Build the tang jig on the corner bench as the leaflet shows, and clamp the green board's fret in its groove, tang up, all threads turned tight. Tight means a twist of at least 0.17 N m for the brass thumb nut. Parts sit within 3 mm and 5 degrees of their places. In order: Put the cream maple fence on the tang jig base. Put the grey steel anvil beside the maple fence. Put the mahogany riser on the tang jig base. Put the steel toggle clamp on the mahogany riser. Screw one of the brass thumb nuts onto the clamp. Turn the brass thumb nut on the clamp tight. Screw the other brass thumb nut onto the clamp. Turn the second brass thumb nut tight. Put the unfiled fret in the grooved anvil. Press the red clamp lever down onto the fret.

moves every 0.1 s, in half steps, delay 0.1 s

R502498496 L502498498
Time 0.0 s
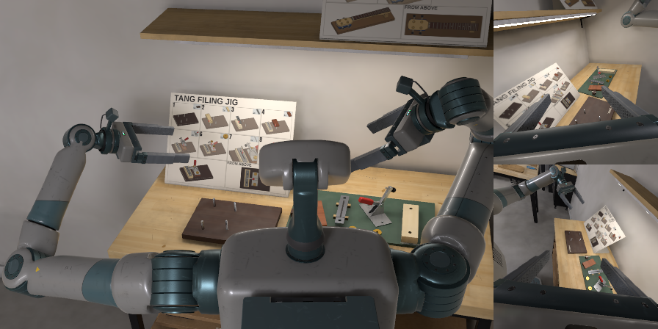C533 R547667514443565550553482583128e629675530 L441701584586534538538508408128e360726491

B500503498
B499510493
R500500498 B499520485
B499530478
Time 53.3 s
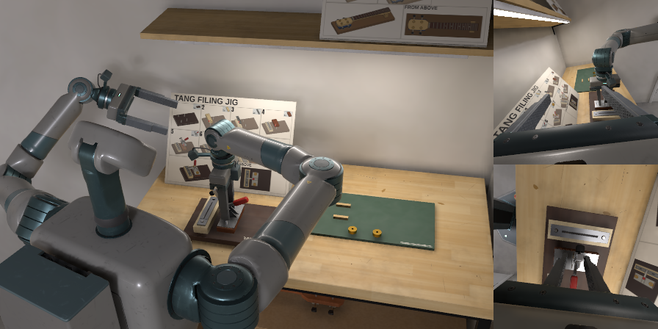C533 R468764587500600500526500596042e529697527 L431701622594534491488508401128e316726580

R508400496502498500500
R532390492506490498500
R561396487512482495500
R593422482518472493500
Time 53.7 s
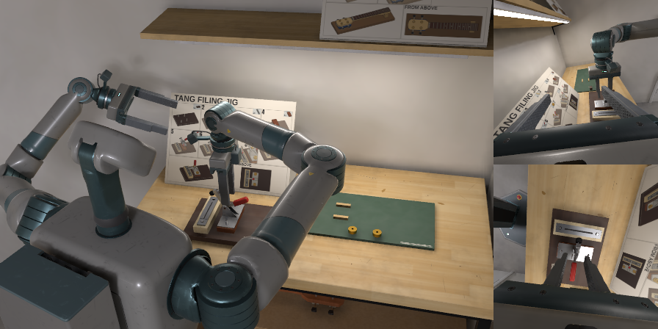C533 R470749586500600502524498597042e530689526 L431701622594534491488508401128e316726580

R615452479523466489500
R627476478525462487500
R631488478525460485500
R635494476523458485500
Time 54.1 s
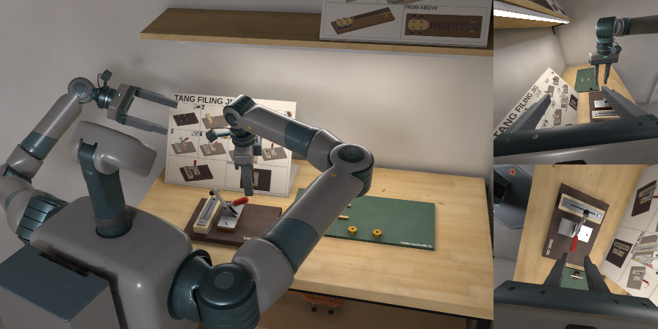C533 R488741584504599515505485599042e544683516 L432701622594534491488508401128e316726580

R637498474519458485500
R641504473515458485500e589508398
R642510471509458484500
R642516469503458486500
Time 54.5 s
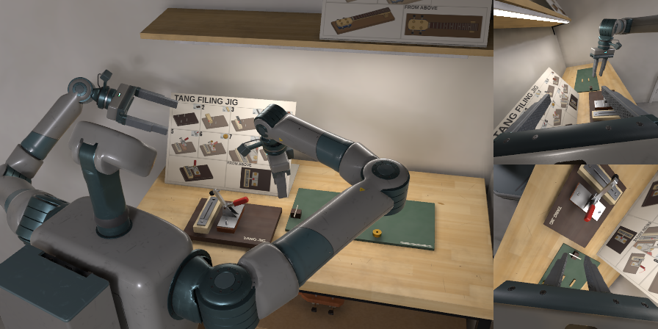C533 R510741580507596527480475595042e560684501 L431701622594534491488508401128e316726580

R642520467497458488500
R642528465488458489500
R640534463482458491500
R636538462478458495500
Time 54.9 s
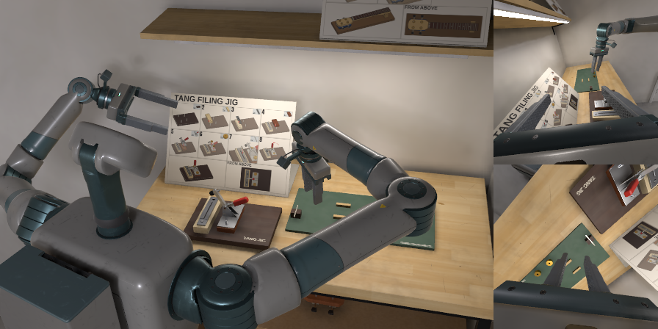C533 R533745575507596526457479588042e570686486 L431701622594534491488508401128e316726580

R632540460474458499500
R630542460472458501500
R626542462472460503500
R618542463474464503500
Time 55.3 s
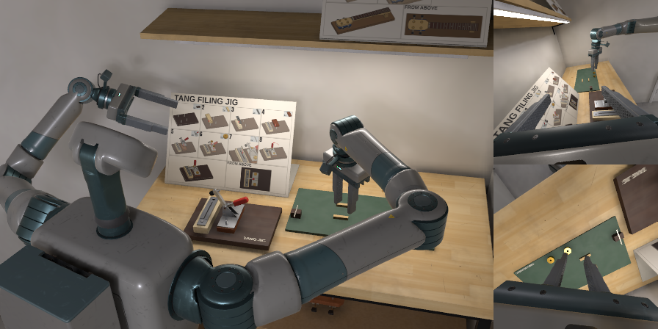C533 R554751570503599513438492578042e574689479 L431701622594534491488508401128e316726580

R604538467478468503500
R581534474484476501500
R561528479490484502500
R541520488
